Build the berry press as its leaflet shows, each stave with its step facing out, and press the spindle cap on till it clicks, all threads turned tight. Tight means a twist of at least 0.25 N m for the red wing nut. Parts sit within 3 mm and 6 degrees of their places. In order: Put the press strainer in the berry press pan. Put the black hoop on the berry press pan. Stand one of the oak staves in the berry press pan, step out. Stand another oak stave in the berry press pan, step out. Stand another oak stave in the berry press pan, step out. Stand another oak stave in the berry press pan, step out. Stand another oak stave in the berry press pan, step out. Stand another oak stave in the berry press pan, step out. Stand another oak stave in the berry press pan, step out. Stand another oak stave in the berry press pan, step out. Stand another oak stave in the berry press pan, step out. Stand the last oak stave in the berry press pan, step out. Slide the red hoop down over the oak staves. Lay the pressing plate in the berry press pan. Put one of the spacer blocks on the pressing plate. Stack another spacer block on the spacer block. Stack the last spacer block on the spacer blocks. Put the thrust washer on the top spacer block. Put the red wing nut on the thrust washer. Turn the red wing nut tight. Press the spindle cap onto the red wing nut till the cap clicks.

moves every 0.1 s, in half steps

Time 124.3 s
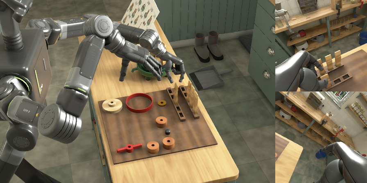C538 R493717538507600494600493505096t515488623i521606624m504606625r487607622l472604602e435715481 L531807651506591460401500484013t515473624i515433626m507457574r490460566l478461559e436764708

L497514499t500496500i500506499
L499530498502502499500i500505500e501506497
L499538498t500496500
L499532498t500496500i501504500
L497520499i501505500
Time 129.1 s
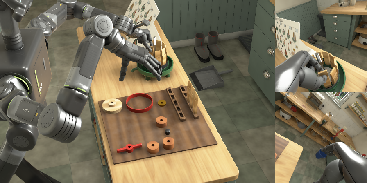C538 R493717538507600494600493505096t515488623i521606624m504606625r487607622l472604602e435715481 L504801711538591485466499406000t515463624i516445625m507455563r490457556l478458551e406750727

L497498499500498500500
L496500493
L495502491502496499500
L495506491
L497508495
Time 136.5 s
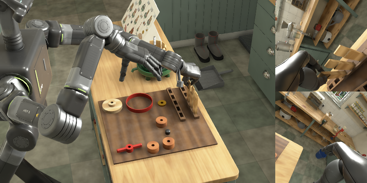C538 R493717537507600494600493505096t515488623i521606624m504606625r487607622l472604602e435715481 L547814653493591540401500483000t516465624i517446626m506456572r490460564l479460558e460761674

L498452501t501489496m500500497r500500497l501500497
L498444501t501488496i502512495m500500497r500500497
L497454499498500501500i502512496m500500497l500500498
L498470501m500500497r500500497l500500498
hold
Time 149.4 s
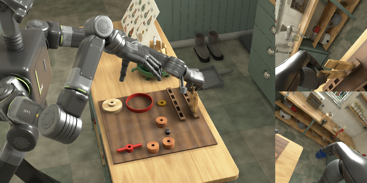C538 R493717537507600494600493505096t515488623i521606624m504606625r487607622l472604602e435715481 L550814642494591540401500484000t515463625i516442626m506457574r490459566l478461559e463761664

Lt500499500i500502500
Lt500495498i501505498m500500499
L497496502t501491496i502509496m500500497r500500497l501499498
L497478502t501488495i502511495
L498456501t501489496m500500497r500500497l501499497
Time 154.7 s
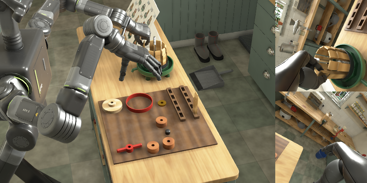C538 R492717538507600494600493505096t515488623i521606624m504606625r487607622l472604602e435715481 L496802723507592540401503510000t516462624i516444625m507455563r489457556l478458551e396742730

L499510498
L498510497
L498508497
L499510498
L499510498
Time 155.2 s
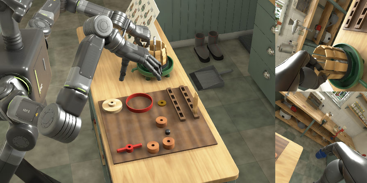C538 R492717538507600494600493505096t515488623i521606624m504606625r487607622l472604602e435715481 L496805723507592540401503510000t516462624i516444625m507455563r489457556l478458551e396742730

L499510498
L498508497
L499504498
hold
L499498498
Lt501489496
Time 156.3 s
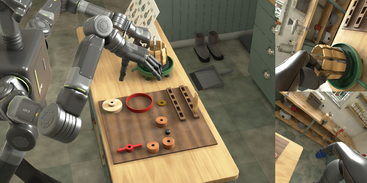C538 R492717538507600494600493505096t515488623i521606624m504606625r487607622l472604602e435715481 L496807722507592540401503510000t516464624i516443626m507455563r489457556l478458551e397743730

Lt500502500i500498500
Lt500502500i500497500
Lt500508500i499493500m500500502r500501502l500501501
Li499493500m500501507r500500504l501502505
Lt499506500m500500506r500501504l500501504
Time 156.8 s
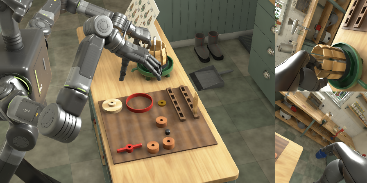C538 R492717538507600494600493505096t515488623i521606624m504606625r487607622l472604602e435715481 L496807723507592540401503510011t516471624i516435626m507456567r490458559l478460554e397743730

Lm500503505r500502506l501502504
Lm500502504l501501505
Lm499500505r500501504
L500486496l500500502
L500462493m500499502r500500502l500500501
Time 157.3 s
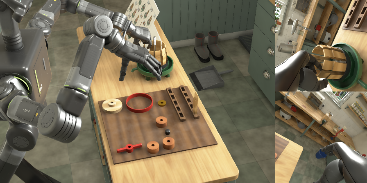C538 R492717538507600494600493505096t515488623i521606624m504606625r487607622l472604602e435715481 L497806722507592540401503510013t515473624i515434626m506457574r490460565l478461559e397743730

L509442473
L524442436500498500500
L542452400499498503500
L555466382499498503500e597532474
L564480379499498503500e611528463
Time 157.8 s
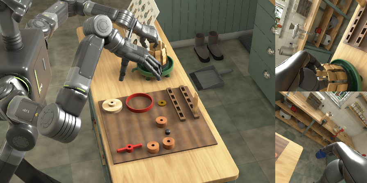C538 R492717538507600494600493505096t515488623i521606624m504606625r487607622l472604602e435715481 L504795705505592539400502509013t515473624i515434626m507457574r490460566l478461560e408747727

L569492383501496502500e615530451
L571504382501496502500
L572510384501496502500
L573512385
L574514387500496500500
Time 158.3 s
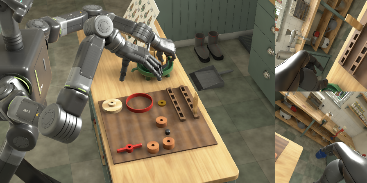C538 R493717538507600494600493505096t515488623i521606624m504606625r487607622l472604602e435715481 L524797673502592539400500506013t515473624i515434626m507457574r490460566l478461560e437755711

L573516390500496500500e592516402
L571518393500496500500e581510399
L571516393502496499500e573510390
L569516397502496499500e565508383
L567512398502496499500e558500376
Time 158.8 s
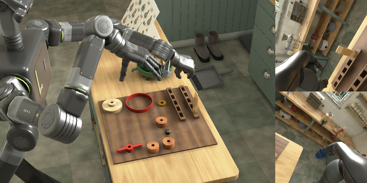C538 R493717537507600494600493505096t515488623i521606624m504606625r487607622l472604602e435715481 L542801646499592540400499501013t515473624i515434626m507457574r490460566l478461560e457758683

L564512402501494497500e548494372
L552512419501494497500
L535522446501496497500
L517522473501498497500
L506514494
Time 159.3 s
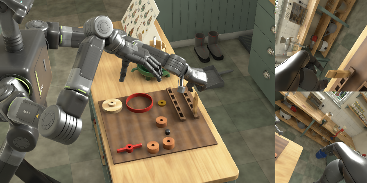C538 R493717537507600494600493505096t515488623i521606624m504606625r487607622l472604602e435715481 L552806630498591541400500497013t515473624i515434626m507457574r490460566l478461560e465757659

hold
hold
hold
hold
hold
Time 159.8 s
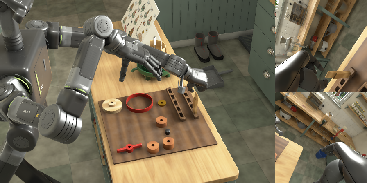C538 R493717537507600494600493505096t515488623i521606624m504606625r487607622l472604602e435715481 L552806631499591541400500497013t515473624i515434626m507457574r490460566l478461560e465758658

L497498502
L496500505
hold
hold
hold
L498512501t500497500i500503500
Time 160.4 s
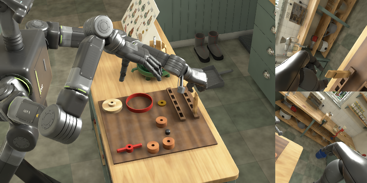C538 R493717537507600494600493505096t515488623i521606624m504606625r487607622l472604602e435715481 L552807631499591541400500497013t515473624i515434626m507457574r490460566l478461560e465758659

L497528502t500495500i500505500
L497538502t500495500i500506500
L498534504t500495500i500506500
L499520503t500495500i501506500
Lt500495500i501506500
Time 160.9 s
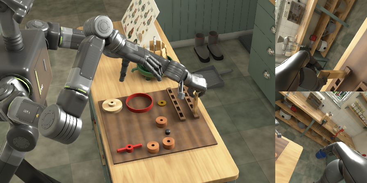C538 R493717537507600494600493505096t515488623i521606624m504606625r487607622l472604602e435715481 L552814631499591541400500497002t515466625i516442626m507457574r490460566l478461560e464762657

Lt500495500i501506500
Lt500499499i500503499
L497498502t501495498i501507497m500500499r500500499l501500499
L497494502t501490496i502510495m500500497r500500497l501500497
L497476502t501487496i502511496
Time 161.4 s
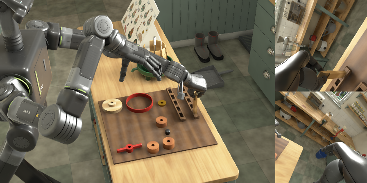C538 R493717537507600494600493505096t515488623i521606624m504606625r487607622l472604602e435715481 L552814631499591541400500497000t515464624i516445625m507457573r490460565l479461558e464762658

L498454501t501488496m500500497r500500497l501500497
L498446501t501489497m500500497r500500497l501499497
L498450501m500500497
L497468502m500500497r500500497l500500498
L497486502m500500497l500500498
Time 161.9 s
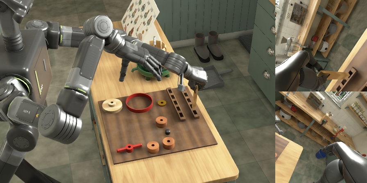C538 R492717537507600494600493505096t515488623i521606624m504606625r487607622l472604602e435715481 L552804631499591541400500497000t515463624i516445626m507457568r490460561l479460554e465757659

Lm500500497r500499497l500500498
hold
L498498501m500499497r500499498l500499499
L487492510
L467482527500504500500
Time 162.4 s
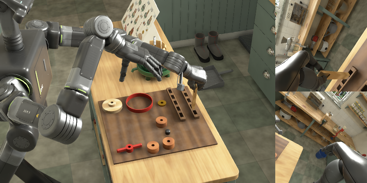C538 R493717537507600494600493505096t515488623i521606624m504606625r487607622l472604602e435715481 L551803632499591541400500498000t515463624i516445626m507456563r490459557l478459552e465757660

L441476553500506500500m500499499r500499499l500499499e476498599
L415476573499508498500e460500627
L400480586497510499500e445500637
L395482592498512501500
L395480597498514501500
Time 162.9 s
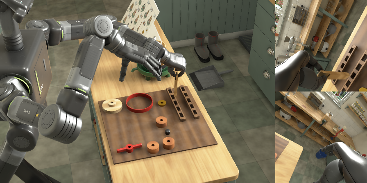C538 R492717538507600494600493505096t515488623i521606624m504606625r487607622l472604602e435715481 L530798651505591540400502507000t515463624i516445626m507455563r490458556l478459551e453757691

L397480600498516501500
L403478606500518500500
L409478607500520500500
L412476612500522500500
L414474616498524501500
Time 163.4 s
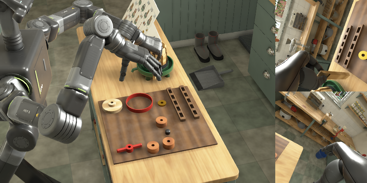C538 R493717538507600494600493505096t515488623i521606624m504606625r487607622l472604602e435715481 L507793678512591538403503524000t515463624i516445626m507455563r490458556l478459551e425752719

L419474617498526501500
L425476616499526498500
L432480614499526498500
L438480617499528498500
L452486618497528499500
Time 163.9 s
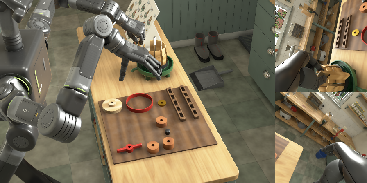C538 R492717538507600494600493505096t515488623i521606624m504606625r487607622l472604602e435715481 L490788708522592534411504546000t515463624i516445626m507455563r490458556l478459551e389738731

L470494619499530498500e433474498
L493504615499530498500
L520512605501528497500
L538518573501524497500
L550520533501518497500
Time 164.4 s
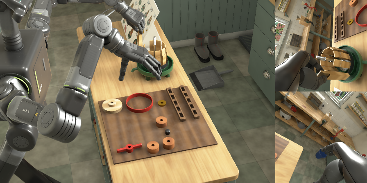C538 R492717538507600494600493505096t515488623i521606624m504606625r487607622l472604602e435715481 L493791733530591527424506565000t515463624i516445626m507455563r490458556l478459551e384736731

L551522495500510500500t503490497r499499499
L546520472
L532526471
L513534483
L500532496
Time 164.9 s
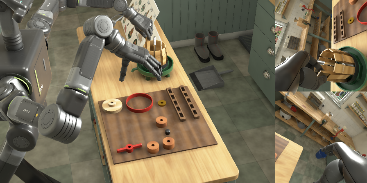C538 R493717538507600494600493505096t515488623i521606624m504606625r487607622l472604602e435715481 L501799729531592526426506567000t515463624i516445626m507455563r489457556l478459551e394741730

L496516500
hold
hold
hold
hold
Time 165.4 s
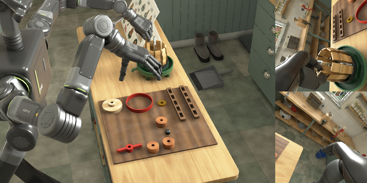C538 R492717538507600494600493505096t515488623i521606624m504606625r487607622l472604602e435715481 L501800729531591526426506567000t515463624i516445626m507455563r489457556l478459551e394741730

hold
L499496498
L500496496
hold
hold
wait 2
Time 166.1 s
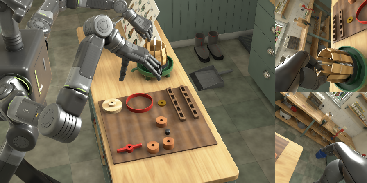C538 R492717538507600494600493505096t515488623i521606624m504606625r487607622l472604602e435715481 L501800729531591526426506567000t515463624i516445626m507455563r489457556l478459551e394741730

L496500500502502499500
L492502502
L489504505501502502500
L490504504501502502500
L496508500
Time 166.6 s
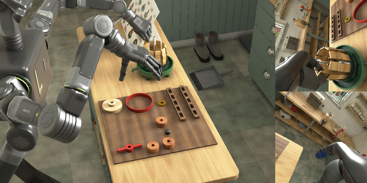C538 R492717538507600494600493505096t515488623i521606624m504606625r487607622l472604602e435715481 L500801730531591526427505568000t515463624i516445626m507455563r489457556l478459551e394741730

L499508498
L499510498
L499510498
L499510498
L499508498
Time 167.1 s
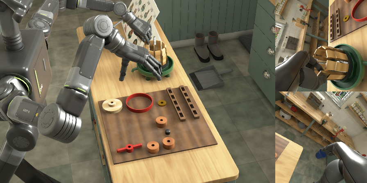C538 R492717538507600494600493505096t515488623i521606624m504606625r487607622l472604602e435715481 L500804730531591526427505568000t515463624i516445626m507455563r489457556l478459551e394741730

L499508498
L499510498
L499510498
L498508497
hold
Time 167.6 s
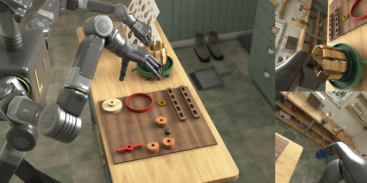C538 R492717538507600494600493505096t515488623i521606624m504606625r487607622l472604602e435715481 L500807730531591526427505568000t515463624i516445626m507455563r489457556l478459551e395742730

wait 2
Lt502494498i501507498
Lt500499500i500501500
Lt500501500i500499500
Lt500501500i500499500
Lt500502500i500498500
Lt501502500i500497500
Lt500507500i499492499m500501503r500501502l500501502
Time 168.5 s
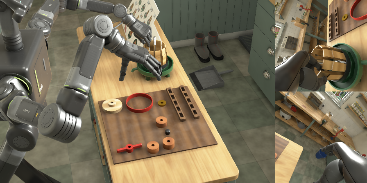C538 R492717538507600494600493505096t515488623i521606624m504606625r487607622l472604602e435715481 L500807730531591526427505568004t515467624i516442626m507455563r489457556l478459551e395742730

Lt500512500i499487500m500501504r500501504l500501503
Lt500514500i499485500m500501507r501503505l501503504
Lt500509500r500501506l501501505
Lm500500506r500500504
Lm500500505r500499503l500500503
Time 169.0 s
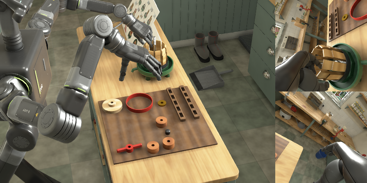C538 R492717538507600494600493505096t515488623i521606624m504606625r487607622l472604602e435715481 L500807730531591526427505568025t515480625i515426626m507456572r490459563l478461557e395742730

Lr500500502
Lr500500502l500500502
L499488498
L499464498r500500501l501500501
L495446484
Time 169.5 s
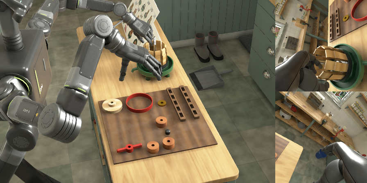C538 R492717538507600494600493505096t515488623i521606624m504606625r487607622l472604602e435715481 L500803730531591526427505568025t515481625i515425626m507456574r490459566l479461560e394741730

L489446451499500503500
L479464416497502507500
L476488391495502508500
L474512380494502509500
L475530375492502510500
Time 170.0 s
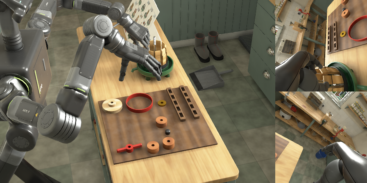C538 R492717538507600494600493505096t515488623i521606624m504606625r487607622l472604602e435715481 L494800707526594523428503569025t515481625i515425626m507456574r490459566l479461560e391740731

L478542380490502511500
L482552382489502513500
L485558387488502514500
L487564391488502514500e557530489
L489566394488504514500e559534485
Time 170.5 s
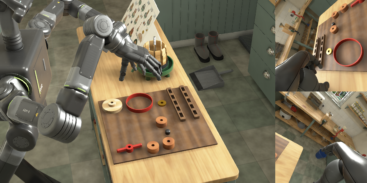C538 R492717538507600494600493505096t515488623i521606624m504606625r487607622l472604602e435715481 L490815678515598514429501570025t515481625i515425626m507456574r490459566l479461560e401746729

L492562399488504514500e561536481
L492564402486504516500
L496558409484502517500
L495554423486502516500
L497550448490502511500
